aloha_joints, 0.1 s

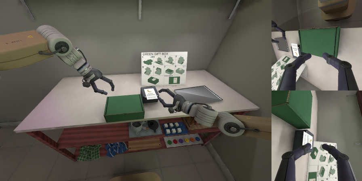R joints 62 65 -95 124 20 -25 73, 494 -201 946, 83 52 -23, 27 0 96, 30, tips 0 -24 146, 0 23 147. L joints 111 16 -106 59 -64 41 56, 516 101 991, 1 -50 -87, -1 87 -50, 30, tips 0 24 146, 0 -23 147. Torso joints 445. Base. Head -6 40. Camera 111 -10 1324, 76 -8 -64, -11 -99 0
[1.940, 0.271, -1.855, 1.029, -1.115, 0.716, 0.973, 0.24, 0.000, 0.024, 0.146, 0.000, -0.023, 0.147, 1.082, 1.139, -1.665, 2.161, 0.349, -0.437, 1.272, 0.24, 0.000, -0.024, 0.146, 0.000, 0.023, 0.147, 0.445, 0.000, 0.000, 0.000, -0.106, 0.697]

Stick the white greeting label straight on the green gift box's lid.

[1.940, 0.271, -1.856, 1.027, -1.115, 0.717, 0.973, 0.24, 0.000, 0.024, 0.146, 0.000, -0.023, 0.147, 0.999, 1.040, -1.677, 2.039, 0.435, -0.395, 1.200, 0.23, 0.000, -0.024, 0.146, 0.000, 0.023, 0.147, 0.445, 0.000, 0.000, 0.000, -0.106, 0.697]
